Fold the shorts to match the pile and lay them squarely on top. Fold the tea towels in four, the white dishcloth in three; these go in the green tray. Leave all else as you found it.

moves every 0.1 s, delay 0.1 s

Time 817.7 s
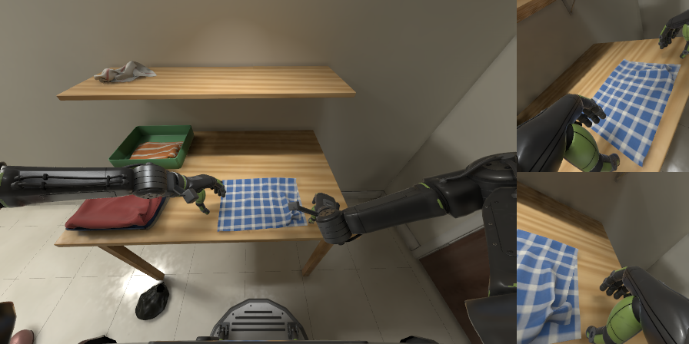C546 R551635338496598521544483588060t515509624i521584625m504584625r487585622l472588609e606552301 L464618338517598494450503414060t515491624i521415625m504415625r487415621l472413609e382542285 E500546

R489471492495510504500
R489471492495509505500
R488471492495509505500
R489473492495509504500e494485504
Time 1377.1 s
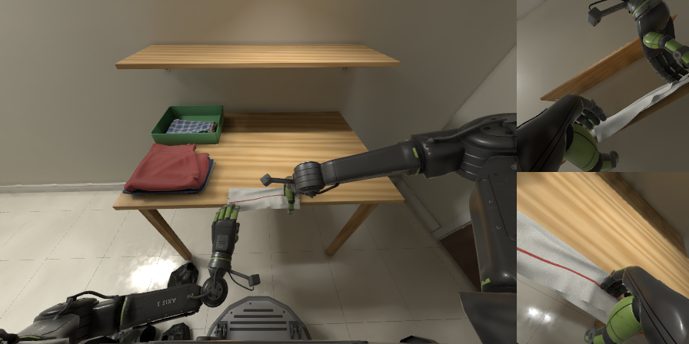C546 R529626343500599485503515599068t515505625i521588625m504588625r487588621l472591609e595540308 L481634333512550586501586450052t515487624i521420625m504419625r487419622l472417610e403615260 E500546

L497500506
L497500507
L497499507501500500500
Ri500499500 L498499507
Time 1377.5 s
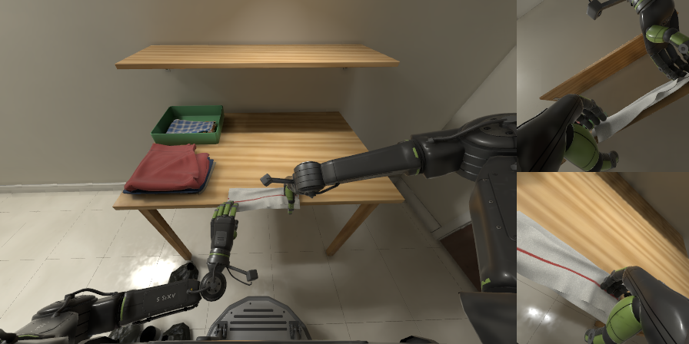C546 R529626343500599485503515599068t515505625i521588625m504588625r487588621l472591609e595540308 L480634336513550586502586450052t515487624i521420625m504419625r487419622l472417610e403614261 E500546

Rm499501501 L498499508
L498499509e500497508
L499499509
L499499509
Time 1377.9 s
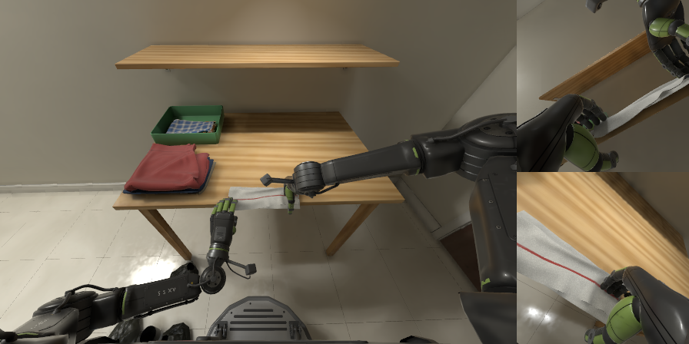C546 R529626343500599485503515599068t515505625i521588625m504588626r487588621l472591609e595540308 L479634340512549586502587451052t515487624i521420625m504419625r487419622l472417610e403613263 E500546

L499497509
Rm500502500 L500495507
L500494504
Ri500501500 L500493499
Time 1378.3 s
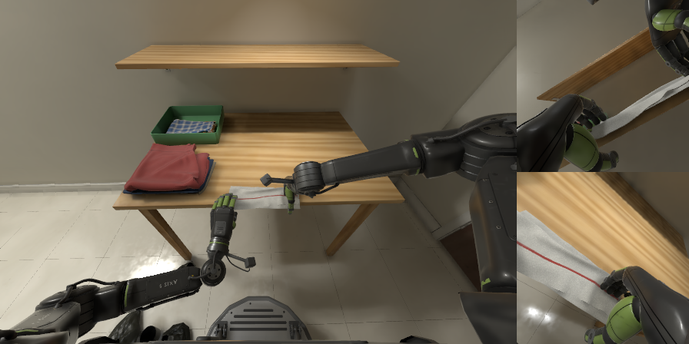C546 R529626343500599485502515599068t515505625i521588625m504588625r487588621l472591609e595540308 L479633344512549586501587450052t515487624i521420625m504419625r487419622l472417610e403613265 E500546

L500493495
L500494493
Rm501502501 L500493493
L500493494
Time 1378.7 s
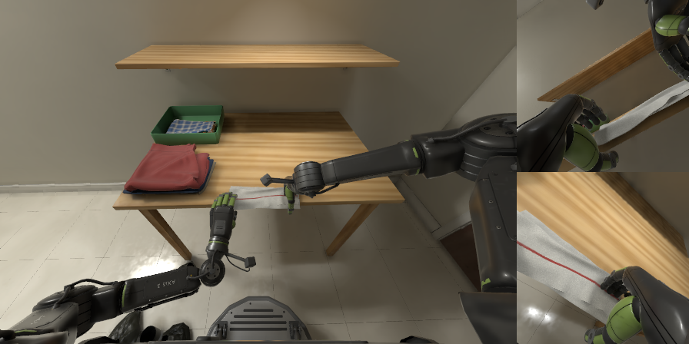C546 R529626343500599485502515599068t515505625i521588625m504588625r487588621l472591609e595540308 L479630342512549586501587450052t515487624i521420625m504419625r487419622l472417610e402612264 E500546

L500493495
Rm500502500 L500493496
L500493497
L500493498
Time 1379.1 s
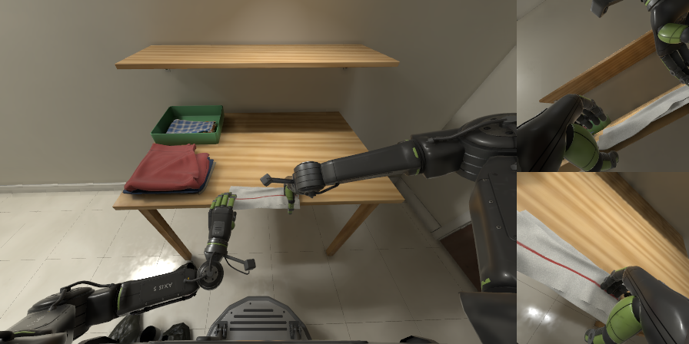C546 R529626343500599485503515599068t515505625i521588625m504588625r487588621l472591609e595540308 L479627340512549586502587450052t515487624i521420625m504419625r487419622l472417610e401612263 E500546

L500493498
L500493499
L500494500
L500496500
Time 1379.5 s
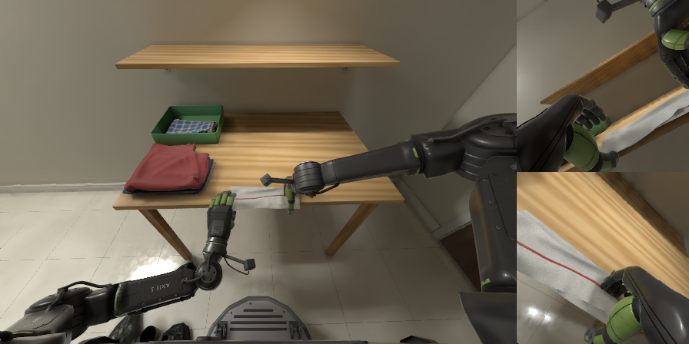C546 R529626343500599485503515599068t515505625i521588625m504588625r487588621l472591609e595540308 L479625340512549586502587450052t515487624i521420625m504419625r487419622l472417610e400612263 E500546

hold
hold
L501501498501500500500
L501503496
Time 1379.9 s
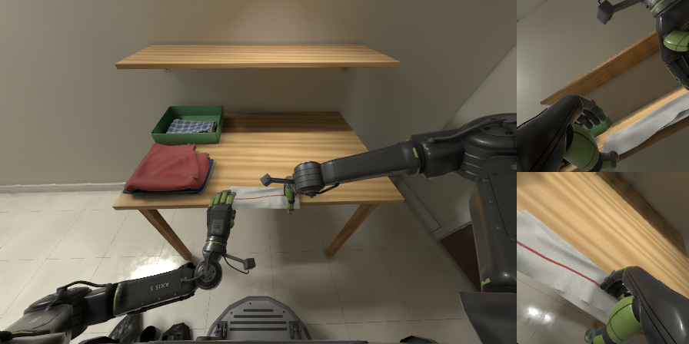C546 R529626343500599485503515599068t515505625i521588625m504588625r487588621l472591609e595540308 L479624340512549586502587451052t515487624i521420625m504419625r487419622l472417610e401612263 E500546

Rm500501501 L500505496502500500500
L500505497
L500505498502500500500
Ri500500499 L500505499503500500500
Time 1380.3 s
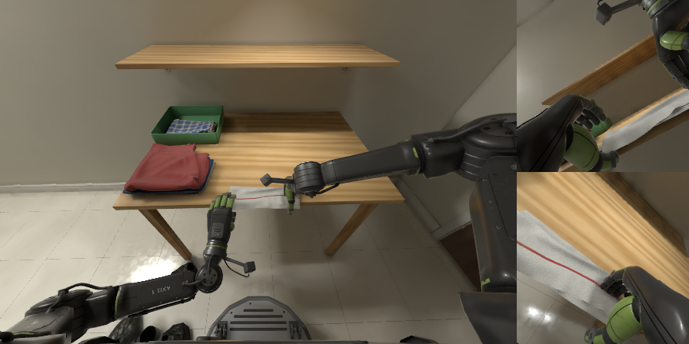C546 R529626343500599485503515599068t515505625i521588625m504588625r487588621l472591609e595540308 L479626338512547588501588453052t515487624i521420625m504419625r487419622l472417610e401612262 E500546

L500506500503500500500
L501507500503500500500
Ri500500501 L501506502504500500500
Ri500500501 L501504504504500500500
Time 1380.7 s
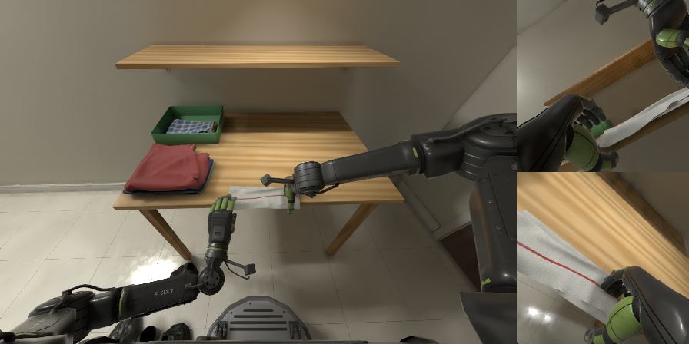C546 R529626343500599485503515599068t515505625i521588625m504588625r487588621l472591609e595540308 L479629339512543589501590457052t515487624i521420625m504419625r487419622l472417610e402613262 E500546

Rm501502500 L500502506503500500500e503500507
L500500507502500500500
L500499508502500500500
L500498506
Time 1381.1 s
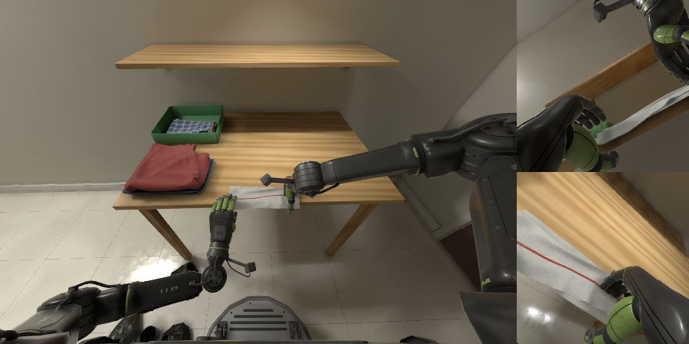C546 R529626343500599485503515599068t515505625i521588625m504588625r487588621l472591609e595540308 L479630342513538592501592461052t515487624i521420625m504419625r487419622l472417610e404614264 E500546

L500497503501500501500
Rm500502500 L500497501
L500495500
L500493500
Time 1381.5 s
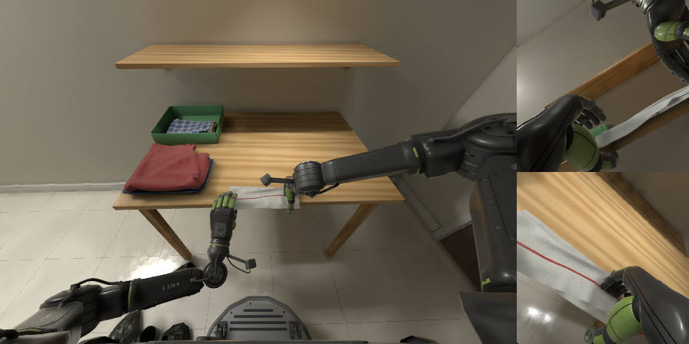C546 R529626343500599485503515599068t515505625i521588625m504588625r487588621l472591609e595540308 L479629343512537592501593463052t515487624i521420625m504419625r487419622l472417610e404613265 E500546

L500493500
Rm500501501 L500493500
L500495499
hold
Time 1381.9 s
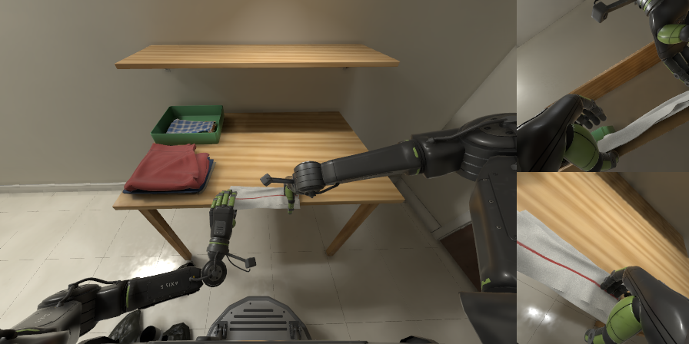C546 R529626343500599485503515599068t515505625i521588625m504588625r487588621l472591609e595540308 L479626343512537592501593462052t515487624i521420625m504419625r487419622l472417610e403613265 E500546

hold
hold
L500498499
Rm499501501 L500497498
L500497498
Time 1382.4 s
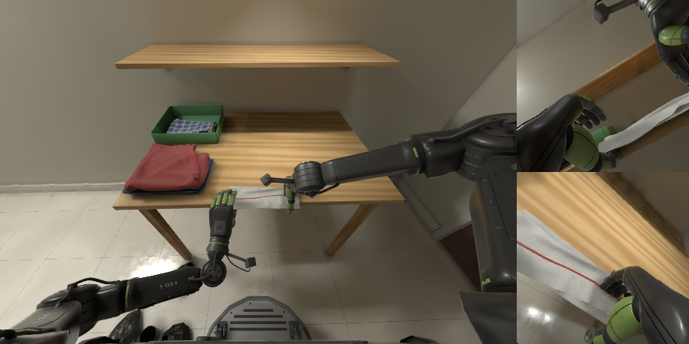C546 R529626343500599485503515599068t515505625i521588625m504588625r487588621l472591609e595540308 L479626343512537592501593463052t515487624i521420625m504419625r487419622l472417610e403613265 E500546

Rm499501500 L500496498
L500495498498500500500
L500496499496500499500
L500496499494500499500
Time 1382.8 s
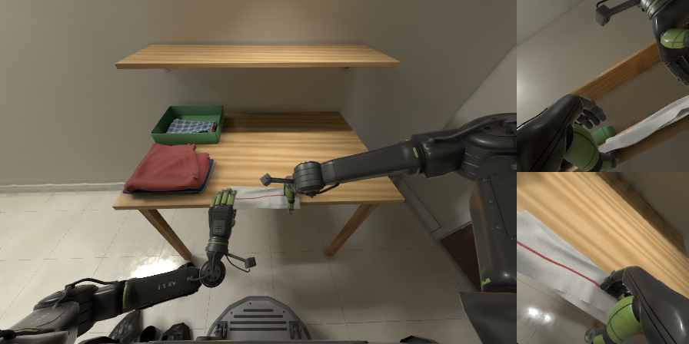C546 R529626343500599485502515599068t515505625i521588625m503588625r487588621l472591609e595540308 L479625342512540591501592460052t515487624i521420625m504419625r487419622l472417610e402612265 E500546

Rm500501500 L500495499493500500500
L501496499495500500500
hold
hold
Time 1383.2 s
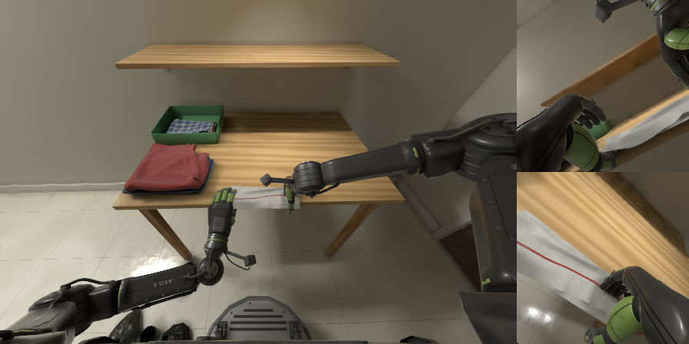C546 R529626343500599485502515599068t515505625i521588625m504588625r487588621l472591609e595540308 L479624342512546588502588453052t515487624i521420625m504419625r487419622l472417610e401612265 E500546

Rm501501501
Lt500495500i500505500m500505500r500505500l500503500
L500500499
Ri501501499 L500502498t500495500m500505500r500505500l500503500
L500502498t500496500i500504500m500505500r500506500l500503500
L500502498t500496500i500504500m500505500r500506500l500503500
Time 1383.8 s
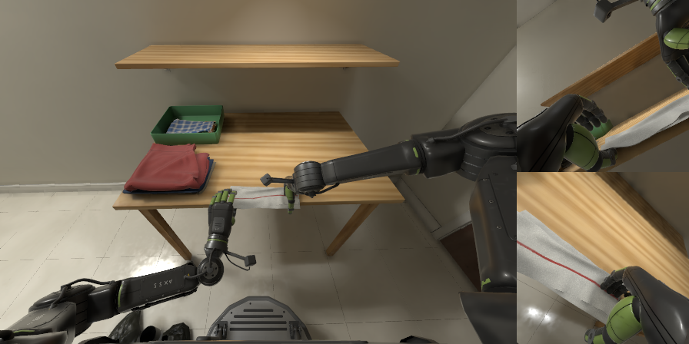C546 R529626343500599485503515599068t515505625i521588625m504588625r487588621l472591609e595540308 L479624342512546588502588453042t515482624i521425625m504425625r487424622l472420610e401612264 E500546

L500502498t500496500i500504500m500505500r500506500l500503500
Ri499499501 L500502498t500496500i500504500m500505500r500506500l500503500
L500502498t500496500i500504500m500505500r500506500l500504500
L500501498t500496500i500504500m500505500r500506500
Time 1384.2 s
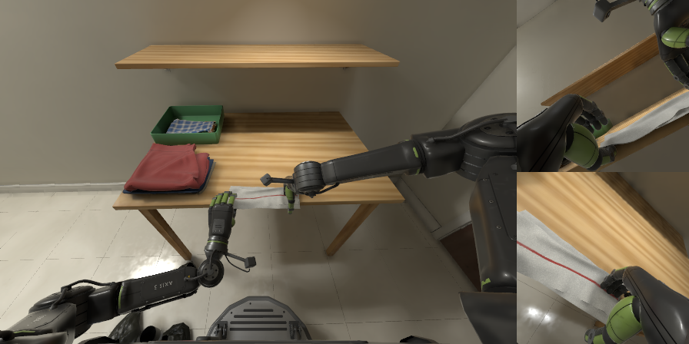C546 R529626343500599485503515599068t515505625i521588625m504588625r487588621l472591609e595540308 L479626341512546588502588453032t515477624i521430625m504431625r487432622l472424610e402612264 E500546

L500501498t500496500i500504500m500505500r500506500l500504500
Rm500502500 L500502498t500496500i500504500m500505500r500506500l500504500
L501502498t499496500i500504500m500505500r500506500l500504500
L501501498t499495500i500504500m500505500r500506500l500505500
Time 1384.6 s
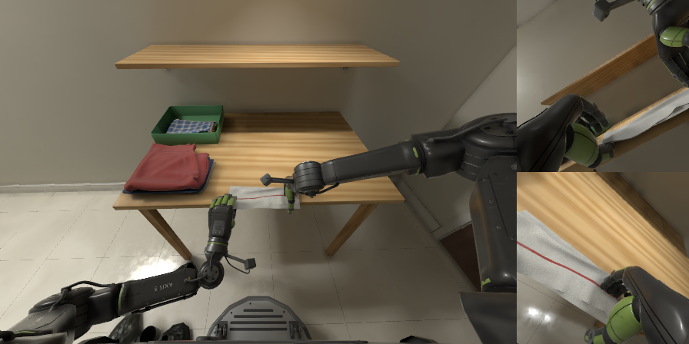C546 R529626343500599485503515599068t515505625i521588625m504588625r487588621l472591609e595540308 L479627341512546588502588453022t516473624i521435625m504437625r487440622l472429610e402613263 E500546

L500501498t500495500i500504500m500505500r500506499l500505500
L500502498t500495500i500504500m500505500r500506499l500506500
L500502498t500495500i500504500m500505500r500506500l500506500
L500502498t500495500i500504500m500505500r500505500l501506500
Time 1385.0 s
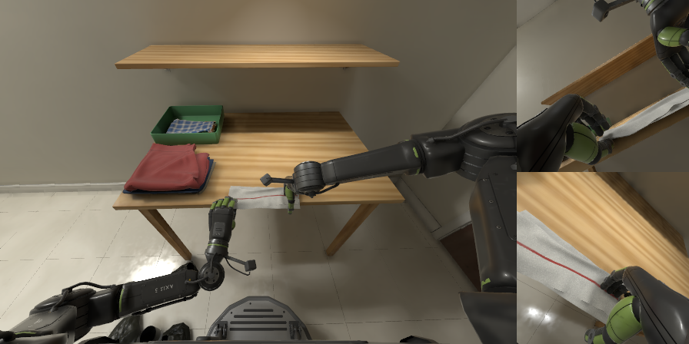C546 R529626343500599485503515599068t515505625i521588625m504588625r487588621l472591609e595540308 L479628340512546588502588453010t515467625i521440625m504443625r487447621l472436610e402613263 E500546

L500502498t500495500i500504500m500505500r500505500l501506500
L500501498t500495500i500504500m500505500l500506500
Lt500495500i500504500m500505500l500506500
Rm499501501 L500501499t500494500i500505500m500505500l500506499
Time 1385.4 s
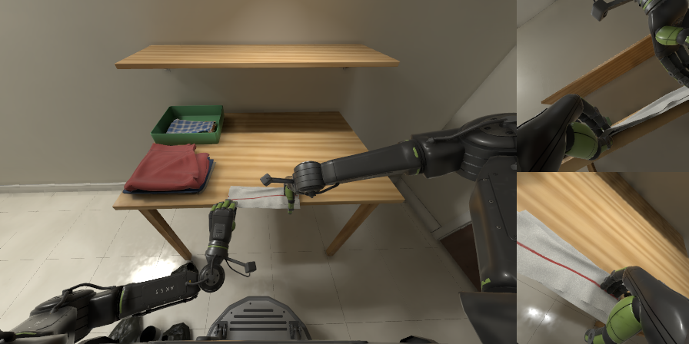C546 R529626343500599485503515599068t515505625i521588625m504588625r487588621l472591609e595540308 L479629339512546588502588453001t515462625i521444625m504449626r487453622l472443610e402613262 E500546

Lt500492499i500505500l501506499
Lt500494499i500506499l500505500
Rm500501500 Lt500496498i500508498m500504498
Lt501484495i500508497m501507497
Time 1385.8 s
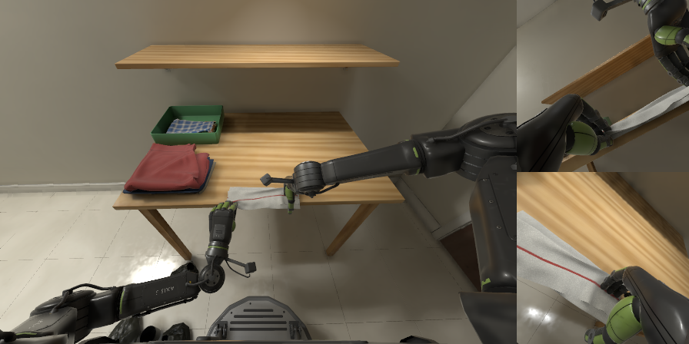C546 R529626343500599485502515599068t515505625i521588626m503588626r487588621l472591609e595540308 L479629339512546588502588453000t515463626i521447626m504450627r487453622l472450609e402613262 E500546

Lt503473489i499512495m501509495
Lt504464484i498515493m501511494
hold
Ri501500499
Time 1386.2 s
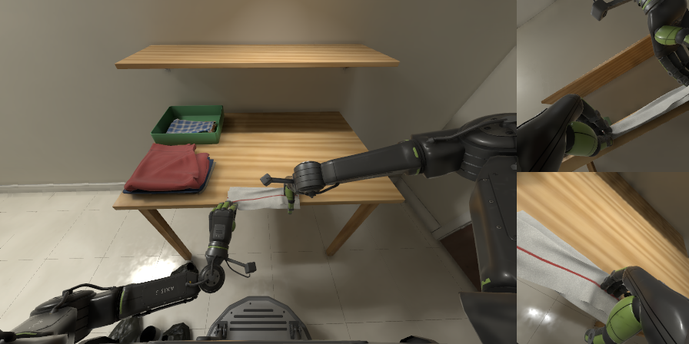C546 R529626343500599485502515599068t515505625i521588625m504588625r487588621l472591609e595540308 L479629339512546588502588453000t516461625i522448626m502452626r487453622l472451610e402613262 E500546

hold
hold
Rm501501500 L500496499498500500500
Ri499500501 L500494500495500500500
L500494501494500500500
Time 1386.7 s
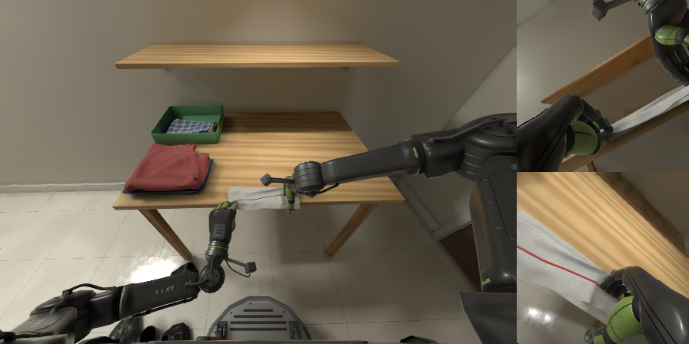C546 R529626343500599485502515599068t515505625i522588625m504588625r487588621l472591609e595540308 L479628339512548587502587451000t516458625i524447626m503455625r487453622l472451610e402613262 E500546

Rm500501501 L501494500494500500500
L500494500494500500500e496495505
L500494501493501500500
L500495502493501500500
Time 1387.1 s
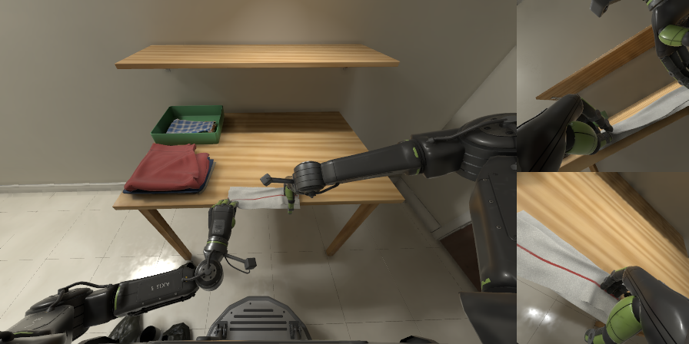C546 R529626343500599485502515599068t515505625i521588626m504588625r487588621l472591609e595540308 L479627340513556582502582443000t516458625i524447626m503455625r487453622l472451610e400611264 E500546

L500496501493500500500
L500495502492500500500
L500495502492500500500
L500496503492500500500
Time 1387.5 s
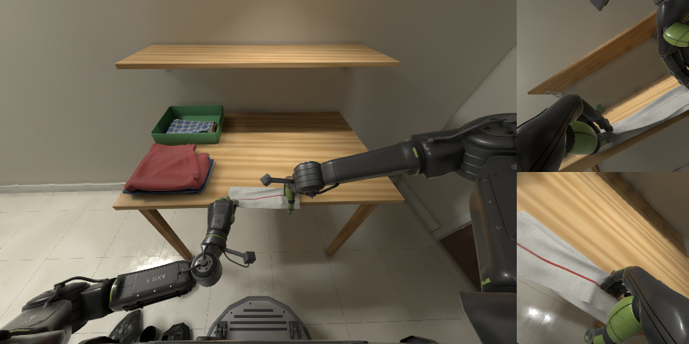C546 R529626343500599485502515599068t515505625i521588626m504588625r487588621l472591609e595540308 L479625341513566574502575434000t516458625i524447626m503455625r487453622l472451610e400610266 E500546

L500497504491500499500
L501497504491500499500
L500498505491500500500
L500499506491500500500
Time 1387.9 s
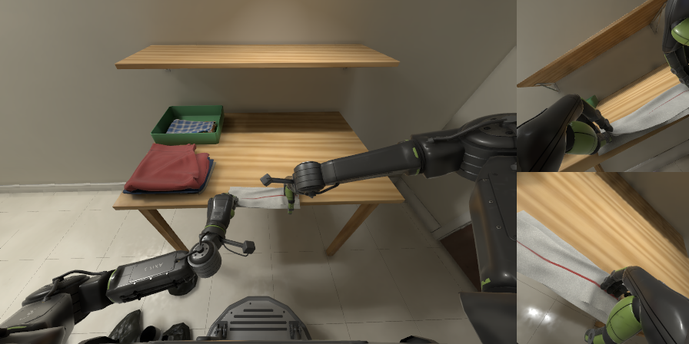C546 R529626343500599485502515599068t515505625i521588626m504588625r487588621l472591609e595540308 L479625342514575565502565424000t516457625i524447626m503455625r487453622l472451610e400608270 E500546

L500500507492500500500
L500500508493500500500
L500500508493500500500
L500499508495500500500
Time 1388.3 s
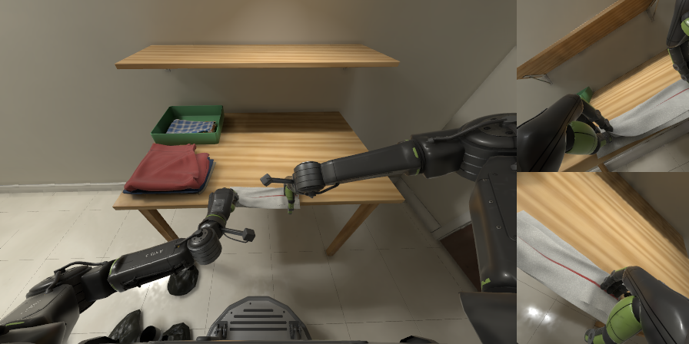C546 R529626343500599485502515599068t515505625i521588626m504588625r487588621l472591609e595540308 L479626345514582555502555417000t516457625i524447626m503455625r487453622l472451610e401607274 E500546

L500499507
L500499507499500500500
Ri500500499 L500499507
L500499507499500500500
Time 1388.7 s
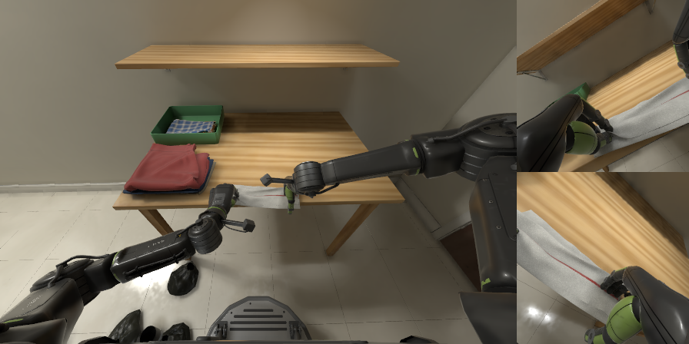C546 R529626343500599485502515599068t515505625i521588626m504588625r487588621l472591609e595540308 L479626349514585552503552415000t516457625i524447626m503455625r487453622l472451610e401606276 E500546

L500500506
L500499506499500500500e500496506
Ri500500501 L500499506
L499499504
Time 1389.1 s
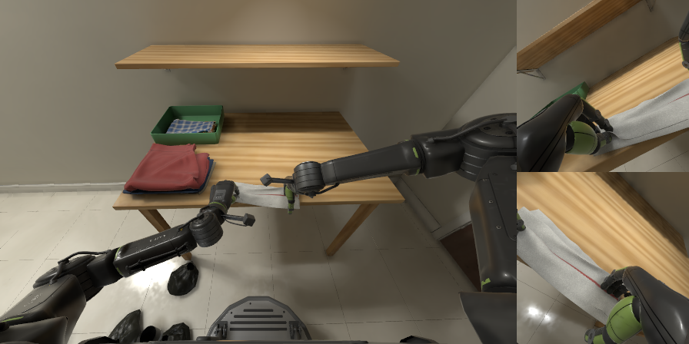C546 R529626343500599485502515599068t515505625i521588625m504588625r487588621l472591609e595540308 L479626352514585550502550414000t516457625i524447626m503455625r487453622l472451610e402605278 E500546

hold
hold
hold
Rm499502500 L500500499
L500501499
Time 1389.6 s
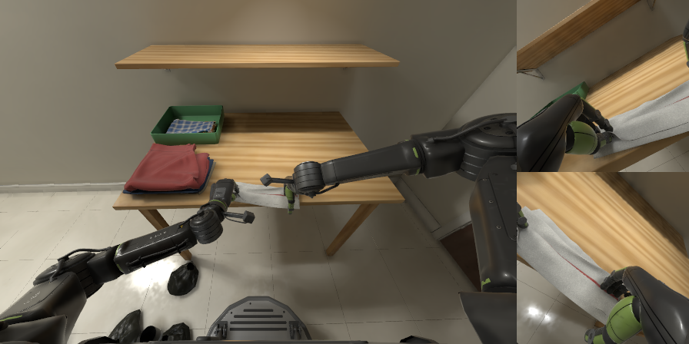C546 R529626343500599485502515599068t515505625i521588626m504588625r487588621l472591609e595540308 L479626353514585550503550414000t516457625i524447626m503455625r487453622l472451610e402605278 E500546

L500501499
L501501500
L501502500
L500502499
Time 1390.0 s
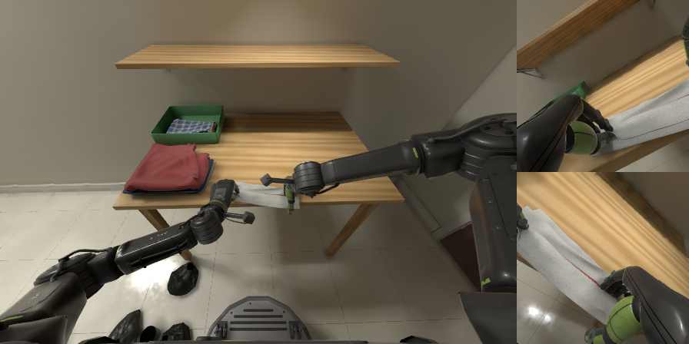C546 R529626343500599485502515599068t515505625i521588626m503588625r487588621l472591609e595540308 L479627353514585550502550414000t516457625i524447626m503455625r487453622l472451610e402605278 E500546

Rm500501501 L500502499
L500502499
Lt503471486
Rm501501500
Ri501500499
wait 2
R500492499500501502500t500510499i500488500m500488500r500488500l501487500
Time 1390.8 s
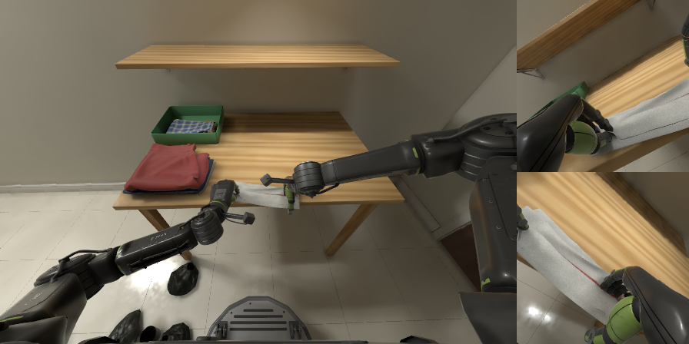C546 R529627343500599485503515599068t515505625i522588625m504588625r487588621l472591609e595540308 L479627353514585551502551414000t516457625i524446627m503455625r487453622l472451610e402605278 E500546

R500485499499502504500t500511500i499487501
R499486500500502504500t500511500i499494501m500489500r500490500 L500502499
R496491501t500504500i500496500
R489494501500501502500t500503500i500498500
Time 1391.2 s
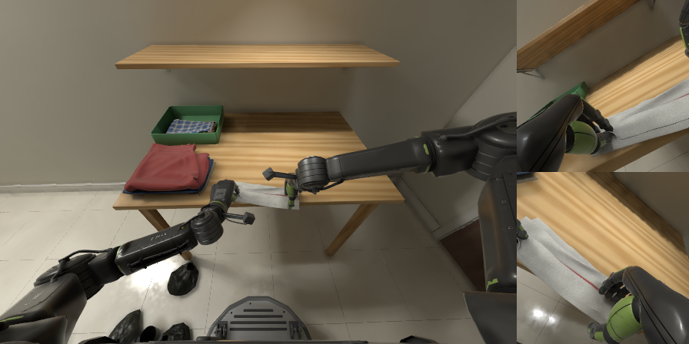C546 R528622343495599485504515599045t515516625i521578626m504576625r487576622l473578609e597538307 L479627353514585551502551414000t516457625i524446627m503455625r487453622l472451610e402605278 E500546

R482495500500502502500t500501500
R477496499501502502500t500509498i500495499m500497499
R473496500t500504500i500498500m500498500
R470497500501501502500t500499500i500501500m499500500
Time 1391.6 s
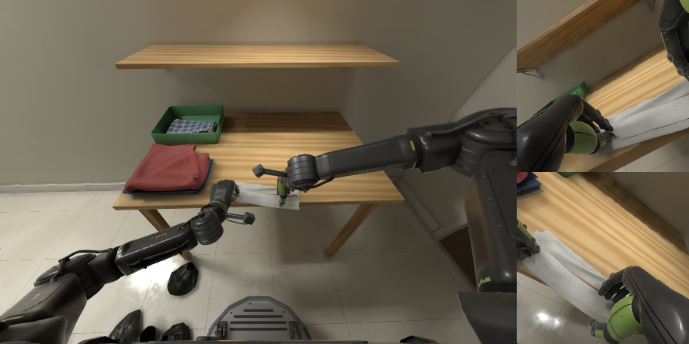C546 R518620343492599486506515599036t515522624i521573625m504574625r487576622l473578609e589538311 L479627353514585551502551414000t516457625i524446627m503455625r487453622l472451610e402605278 E500546

R471498499501502502500t500496501
R471499498501502502500m500501500
R472499496
R473499495500501501500e476499507
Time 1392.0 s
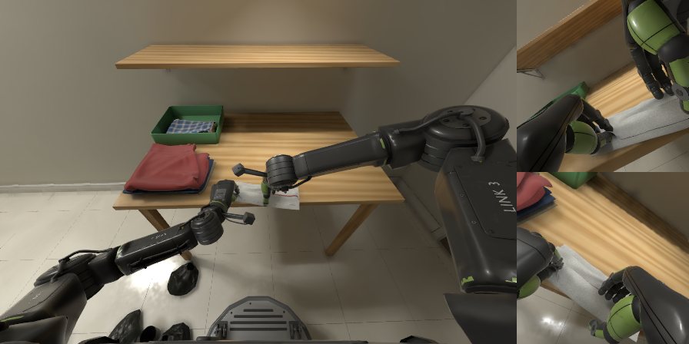C546 R505620343489599487508514599041t515518624i521575625m504575625r487576622l473578609e579540315 L479627353514585551502551414000t516457625i524446627m503455625r487453622l472451610e402605278 E500546

R474500494500502502500
R477501494
R481501495500501501500
R486502497500501501500
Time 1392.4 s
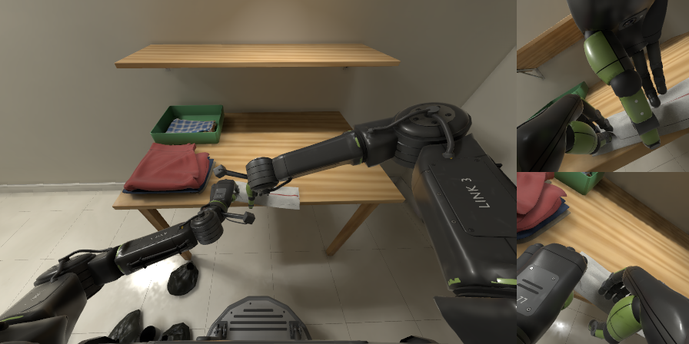C546 R495620341487598487510515598042t515518625i521575625m504575625r487576622l473578609e569540317 L479627353514585551502551414000t516457625i524446627m503455625r487453622l472451610e402605278 E500546

R490503498501501501500
R494508498
R497513499
R498510500
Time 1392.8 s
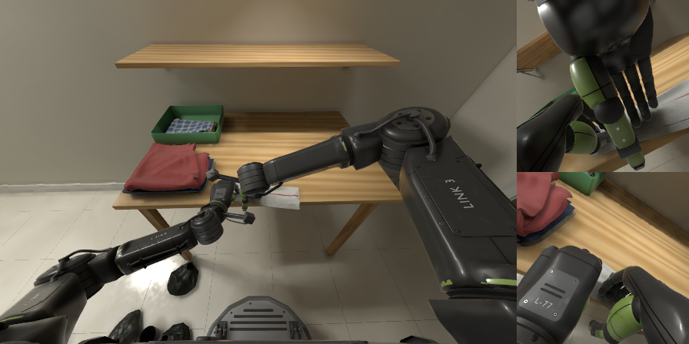C546 R491624340486598488511514598042t515518625i521575625m504575625r487576622l473578609e566543318 L479627353514585551502551414000t516457625i524446627m503455625r487453622l472451610e402605278 E500546

hold
R501499499
hold
hold
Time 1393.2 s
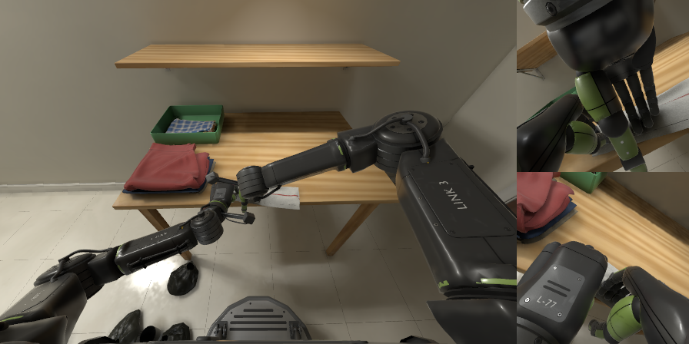C546 R491625340486598488511514598042t515518625i521575625m504575625r487576622l473578609e566544318 L479627353514585551502551414000t516457625i524446627m503455625r487453622l472451610e402605278 E500546

hold
R501499500
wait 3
R501500502
R501501504
R501502505
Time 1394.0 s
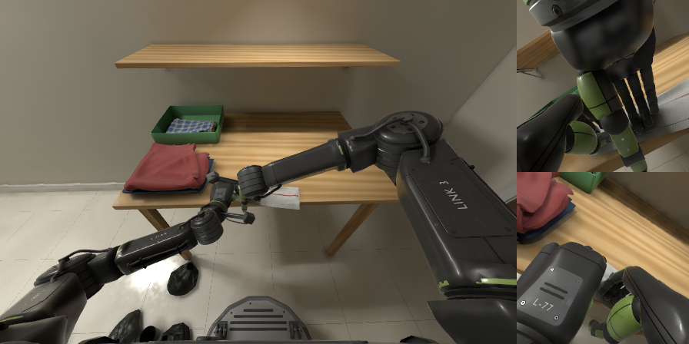C546 R491625341486598488511514598042t515518625i521575625m504575625r487576622l473578609e566544318 L479627353514585551502551414000t516457625i524446627m503455625r487453622l472451610e402605278 E500546

R501501506
R501500507
R501500507
R501500507
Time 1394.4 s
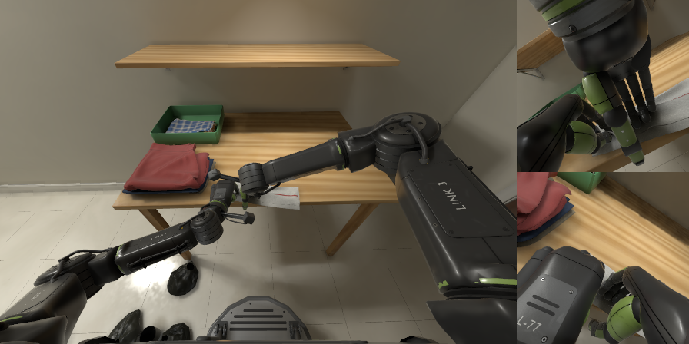C546 R491626345486598488511514598041t515518625i521575625m504575625r487576622l473578609e566545318 L479627353514585551502551414000t516457625i524446627m503455625r487453622l472451610e402605278 E500546

R501500507
R501499507
R501499507
R500499506m500501500
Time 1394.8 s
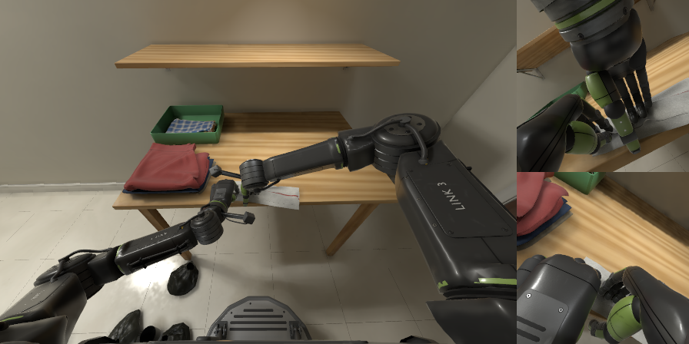C546 R492626348487598488511514598041t515518625i521575625m504574625r487576622l473578609e566545318 L479627353514585551502551414000t516457625i524446627m503455625r487453622l472451610e402605278 E500546

R500499505
R501499503
hold
hold
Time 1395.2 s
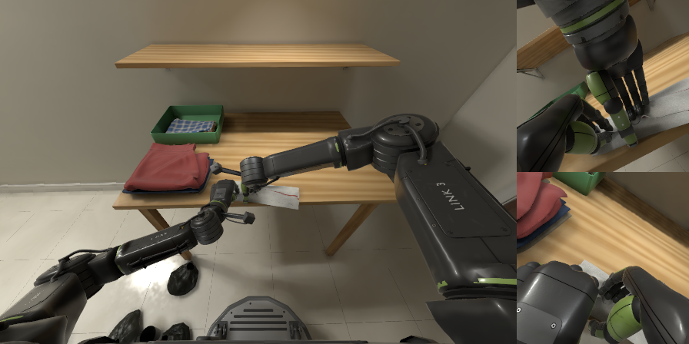C546 R492626350486598488511514598042t515518625i521575625m504575625r487576622l473578609e565545318 L479627353514585551503551414000t516457625i524446627m503455625r487453622l472451610e402605278 E500546

hold
R501499501
R501499503
R501499505
R500499506
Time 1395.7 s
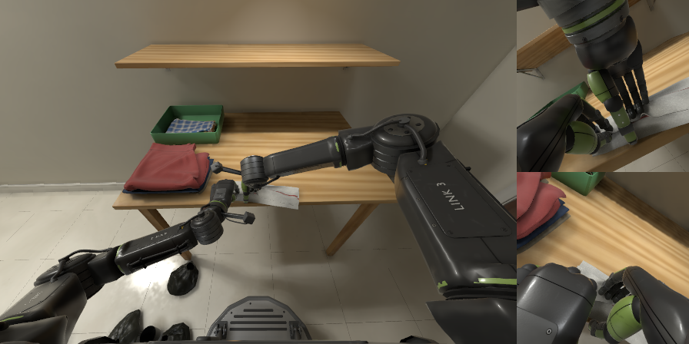C546 R492626351486598488511514598042t515518625i521575625m504575625r487576622l473578609e565546318 L479627353514585551503551414000t516457625i524446627m503455625r487453622l472451610e402605278 E500546

R500499505
R501499505
R501499505
R501499504
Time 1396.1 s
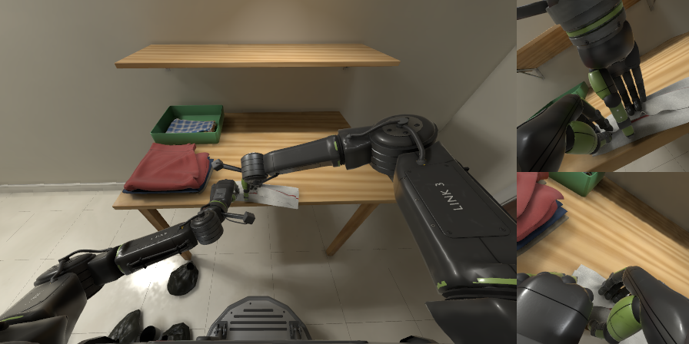C546 R492626354487598488511514598042t515518625i521575625m504575625r487576622l473578609e565546319 L479627353514585551502551414000t516457625i524446627m503455625r487453622l472451610e402605278 E500546

hold
Rm500501501
hold
hold
hold
R500500500
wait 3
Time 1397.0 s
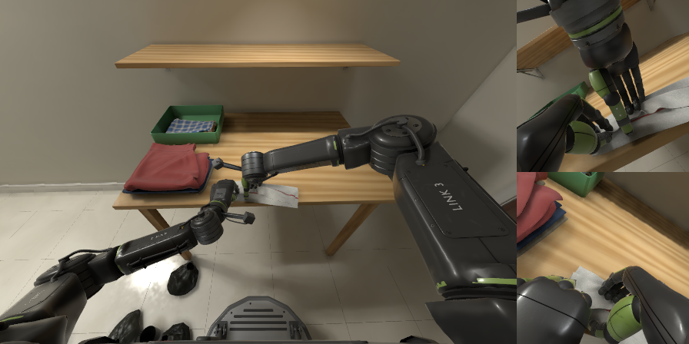C546 R492626354487598488511514598041t515518625i521575625m504575625r487576622l473578609e565546319 L479627353514585551503551414000t516457625i524446627m503455625r487453622l472451610e402605278 E500546

Rm499502500
hold
R501500499m500503501
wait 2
L500500500
L500498501
L500498502
L500499503
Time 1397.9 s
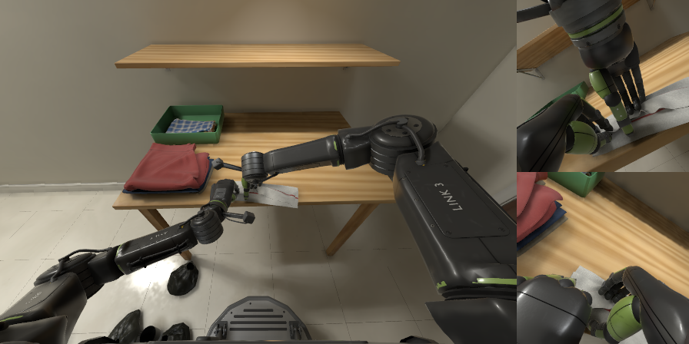C546 R492626354487598488511514598041t515518625i521575625m504575625r487576622l473578609e565546319 L479626353514585550503550414000t516457625i524446627m503455625r487453622l472451610e402605278 E500546

L501499505
L501498507
L501499508
Rm500503500 L501499508
